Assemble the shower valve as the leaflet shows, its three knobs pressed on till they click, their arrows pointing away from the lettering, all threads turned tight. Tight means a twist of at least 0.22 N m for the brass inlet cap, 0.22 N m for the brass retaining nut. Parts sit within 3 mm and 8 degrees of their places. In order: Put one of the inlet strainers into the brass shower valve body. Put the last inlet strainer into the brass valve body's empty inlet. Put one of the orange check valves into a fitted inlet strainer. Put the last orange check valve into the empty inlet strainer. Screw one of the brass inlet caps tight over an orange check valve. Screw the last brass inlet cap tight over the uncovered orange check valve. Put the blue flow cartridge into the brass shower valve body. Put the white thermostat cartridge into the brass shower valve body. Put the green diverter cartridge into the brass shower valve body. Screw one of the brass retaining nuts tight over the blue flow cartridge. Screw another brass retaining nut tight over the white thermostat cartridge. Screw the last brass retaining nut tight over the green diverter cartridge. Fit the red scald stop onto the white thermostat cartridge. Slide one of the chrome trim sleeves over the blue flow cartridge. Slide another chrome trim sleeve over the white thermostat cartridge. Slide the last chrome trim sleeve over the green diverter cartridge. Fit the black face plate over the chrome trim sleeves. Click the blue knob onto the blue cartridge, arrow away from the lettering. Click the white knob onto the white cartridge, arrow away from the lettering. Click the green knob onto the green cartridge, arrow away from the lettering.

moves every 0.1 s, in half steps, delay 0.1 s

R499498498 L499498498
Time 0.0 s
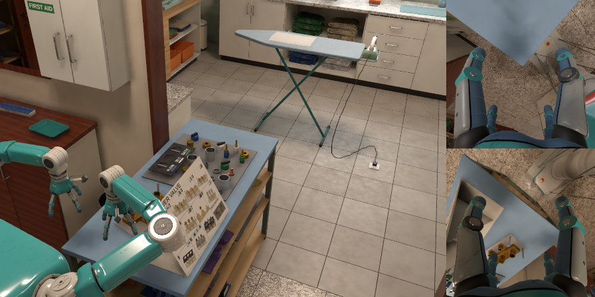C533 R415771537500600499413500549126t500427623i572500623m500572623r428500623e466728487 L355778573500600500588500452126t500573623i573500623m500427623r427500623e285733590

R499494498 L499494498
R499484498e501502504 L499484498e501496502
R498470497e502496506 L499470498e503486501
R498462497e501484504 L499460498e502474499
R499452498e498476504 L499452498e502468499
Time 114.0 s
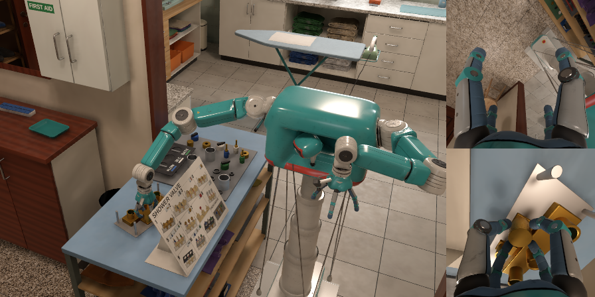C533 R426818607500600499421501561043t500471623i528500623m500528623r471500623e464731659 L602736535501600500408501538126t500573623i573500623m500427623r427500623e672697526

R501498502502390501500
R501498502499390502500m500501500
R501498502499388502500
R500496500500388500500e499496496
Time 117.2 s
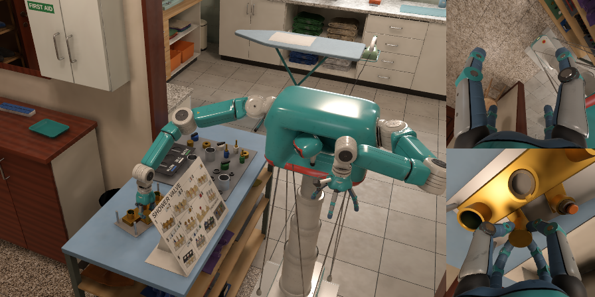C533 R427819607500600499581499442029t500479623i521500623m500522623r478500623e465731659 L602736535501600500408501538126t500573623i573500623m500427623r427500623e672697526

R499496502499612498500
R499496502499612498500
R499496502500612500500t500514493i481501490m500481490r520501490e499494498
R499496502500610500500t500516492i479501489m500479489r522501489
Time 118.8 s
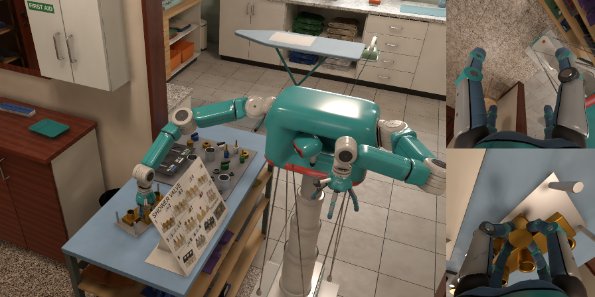C533 R427819607500600499424501565029t500479623i521500623m500521623r479500623e464731659 L602736535501600500408501538126t500573623i573500623m500427623r427500623e672697526

R501494502498604499500t500516492i479502489m501479489r522502489
R501494502499566502500t500518491i477502488m501477488r524502488
R501494502500524500500t500516492i479502489m501480489r522502489
R501494502500504500500t500515493i482502491m501482491r519502491
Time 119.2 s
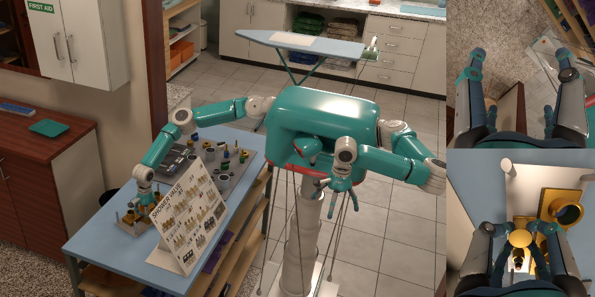C533 R427819607500600499482501598029t500479623i521500623m500521623r479500623e464731659 L602736535501600500408501538126t500573623i573500623m500427623r427500623e672697526

Rt500516492i479502489m501480490r522502489
Rt500514494i483502492m501483492r518502492
Rt500511495i487502494m501487494r514502494
R501496502t500504498i495501498m500495498r505501498
R501496502500496500500t500499500i501500500m500501500r499500500
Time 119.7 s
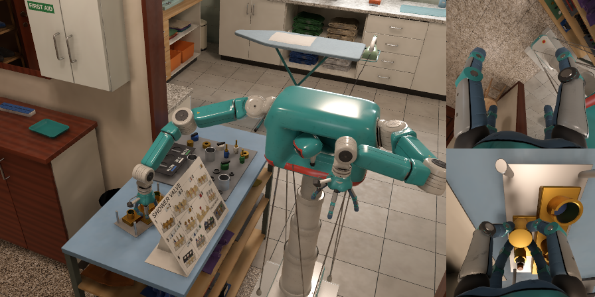C533 R427819607500600499484501599030t500478623i522500623m500522623r478500623e464731659 L602736535501600500408501538126t500573623i573500623m500427623r427500623e672697526

R501496502500486500500t500498500i502500500m500502500r498500500
R501498502500472500500t500497500i503500500m500503500r497500500
R502498501499440502500t500497500i504500500m500504500r496500500
R502498501499408502500t500495500i505500500m500505500r495500500
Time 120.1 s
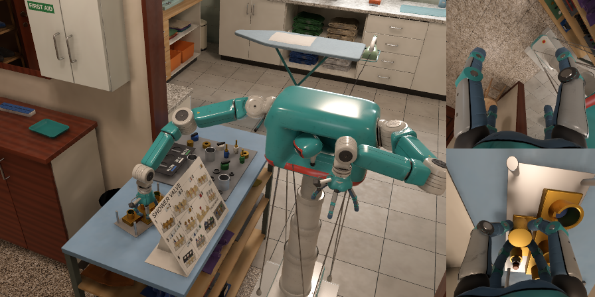C533 R427819607500600499460501592037t500474623i525500623m500525623r475500623e465731659 L602736535501600500408501538126t500573623i573500623m500427623r427500623e672697526

R500496500500392500500
R500498500502388501500t500498500e500496494
R502498501499388502500
R499496502499388502500
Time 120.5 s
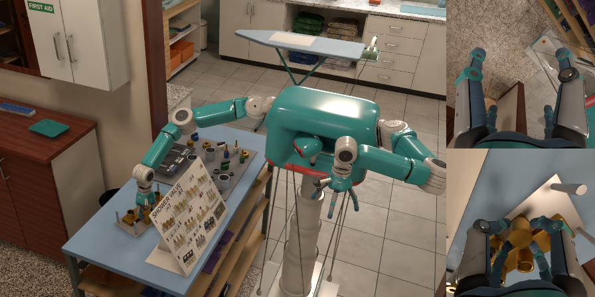C533 R427819606500600499406501533044t500471623i529500623m500528623r471500623e464731659 L602736535501600500408501538126t500573623i573500623m500427623r427500623e672697526

R501498502500390500500
R502498501502390501500
R502498501501388502500
R500496500499388502500
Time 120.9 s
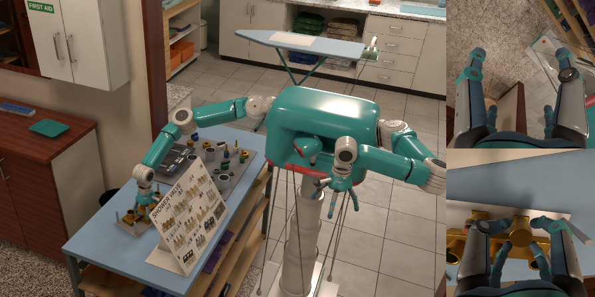C533 R427819607500600499412500453044t500471623i529500623m500528623r471500623e465731659 L602736535501600500408501538126t500573623i573500623m500427623r427500623e672697526

R499496502500390500500
R501498502502390501500e499496496
R501498502502388501500
R500496500499388502500
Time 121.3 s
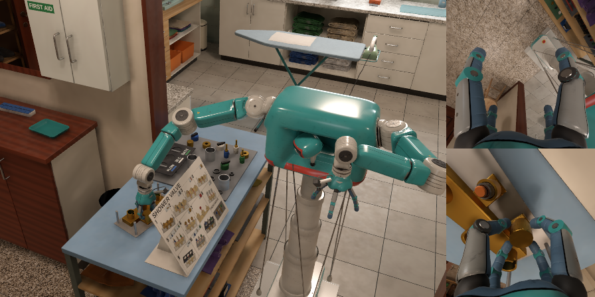C533 R427819607500600499475499403044t500471623i529500623m500528623r471500623e465731659 L602736535501600500408501538126t500573623i573500623m500427623r427500623e672697526

R499498502499388502500
R499498502500390500500
R502496501500390500500
R502498501501388502500
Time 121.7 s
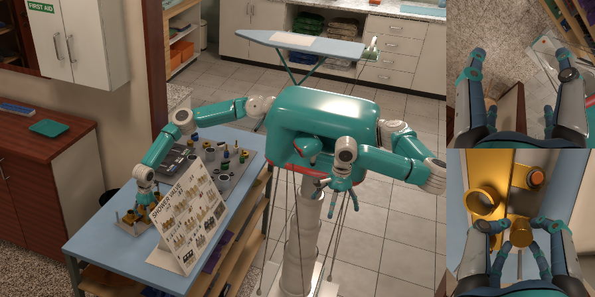C533 R427819607501600499554498416044t500471623i529500623m500528623r471500623e465732659 L602736535501600500408501538126t500573623i573500623m500427623r427500623e672697526

R499498502501388502500e499496498
R501498502500390500500
R499496502500388500500
R502496501499388502500t500505500i496500500m500496500r505500500
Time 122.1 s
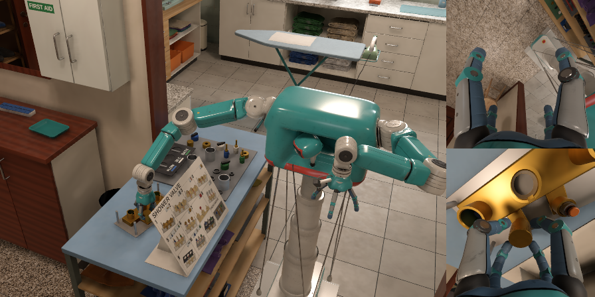C533 R427819607501600499599499484044t500471623i529500623m500528623r471500623e465732659 L602736535501600500408501538126t500573623i573500623m500427623r427500623e672697526

R502496501499390502500i495500500
R499498502499396502500t500505500i495500500m500496500r505500500
R499498502502434501500t500505500i495500500m500496500r506500500
Rt500505500i495500500m500496500r506500500
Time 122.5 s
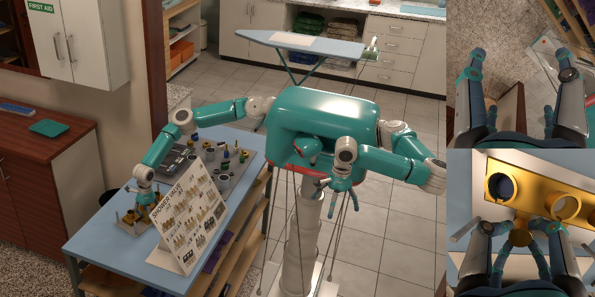C533 R426819607500600499586500550034t500477623i524500623m500524623r476500624e465732659 L602736535501600500408501538126t500573623i573500623m500427623r427500623e672697526

R502498501500496500500t500500499i495500500m500496500r501500500
R501498502498502499500t500504498i495500498m500495498r506500497
R501498502498512499500t500511495i486500493m500487494r516500493
R502498501500528500500t500515494i481500491m500482492r521500490
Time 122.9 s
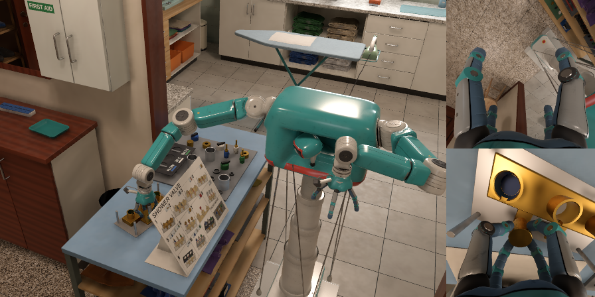C533 R426819607501600499586500550032t500477623i522500623m500522623r477500624e465732659 L602736535501600500408501538126t500573623i573500623m500427623r427500623e672697526

R502498501500562500500e499494498
R502496501500594500500
R502496501500608500500
R502496501499610498500
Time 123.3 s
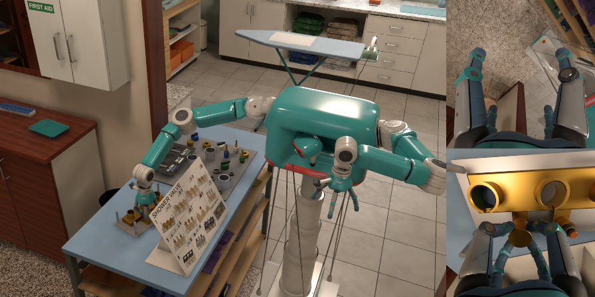C533 R427819607500600499599500490030t500479623i521500623m500522623r478500623e464731659 L602736535501600500408501538126t500573623i573500623m500427623r427500623e672697526

R501496502499612498500
R500496500500612500500
R500496500500612500500e499494496
R499496502498612499500
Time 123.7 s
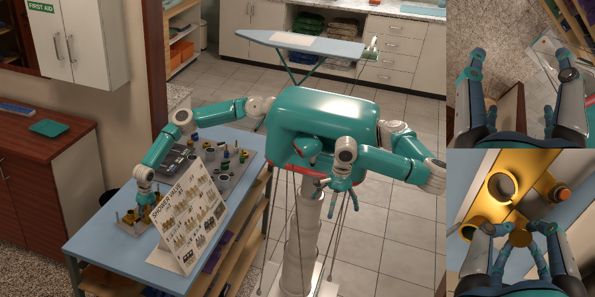C533 R427819607500600499568500426030t500479623i521500623m500522623r478500623e465732659 L602736535501600500408501538126t500573623i573500623m500427623r427500623e672697526

R499496502498610499500
R499496502499610498500
R499496502499612498500
R499496502500612500500
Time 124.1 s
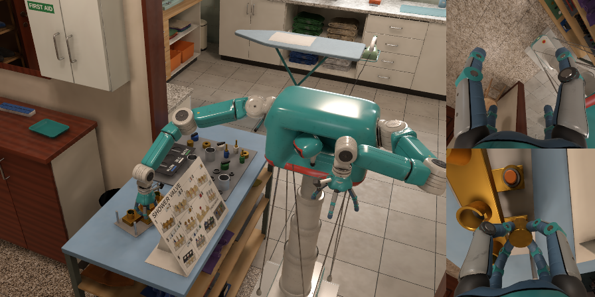C533 R427819607501600499481499402030t500479623i521500623m500522623r478500623e465732659 L602736535501600500408501538126t500573623i573500623m500427623r427500623e672697526

R499496502500612500500t500515493i480500489m500480490r522500489e499494498
R499496502500612500500t500516492i477500487m500478488r524500487
R499496502498612499500t500518491i475500486m500476487r526500486
R499496502498612499500
